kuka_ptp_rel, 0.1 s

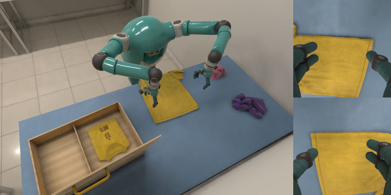R joints 128 70 -88 97 -69 91 54, 514 -201 163, -6 -1 -100, -100 1 6, 81, tips 0 -50 146, 12 48 147, -12 48 147. L joints 134 66 -95 94 -65 87 53, 522 173 169, -5 -1 -100, 100 -1 -5, 81, tips 0 50 146, 12 -49 147, -12 -49 147. Torso joints 383. Base. Camera 1022 -520 1030, -50 28 -82, 43 90 5

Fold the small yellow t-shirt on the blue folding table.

R: PTP_REL {A1 -0.65, A2 -1.39, A3 -0.82, A4 -1.64, A5 -0.68, A6 -1.31, A7 -0.63}
R: GRIP(72.3)
R: SET_thumb({thumb_x 0.0, thumb_y 4.5, thumb_z 0.0})
R: SET_index({index_x 0.0, index_y -1.3, index_z 0.0})
R: SET_middle({middle_x 0.0, middle_y -2.1, middle_z 0.0})
L: PTP_REL {A1 -1.00, A2 -1.53, A3 -0.38, A4 -1.56, A5 -0.98, A6 -1.25, A7 -0.31}
L: GRIP(73.3)
L: SET_thumb({thumb_x 0.0, thumb_y -4.5, thumb_z 0.0})
L: SET_index({index_x 0.0, index_y 1.1, index_z 0.0})
L: SET_middle({middle_x 0.0, middle_y 1.1, middle_z 0.0})
